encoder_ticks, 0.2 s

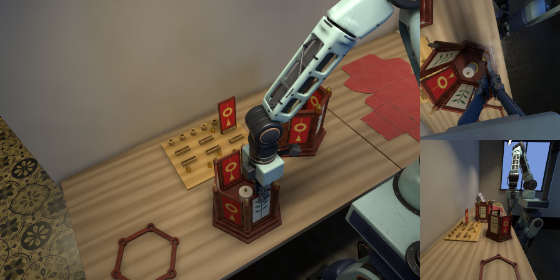R joints -17 28 39 126 -30 35 -13, 275 293 202, 0 0 -100, -100 0 0, 5. Torso joints 431. Base. Camera -110 579 984, 61 -25 -75, -48 -87 -10
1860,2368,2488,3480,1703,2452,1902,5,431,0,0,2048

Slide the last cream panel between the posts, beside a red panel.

1855,2375,2482,3480,1697,2446,1908,0,431,0,0,2048
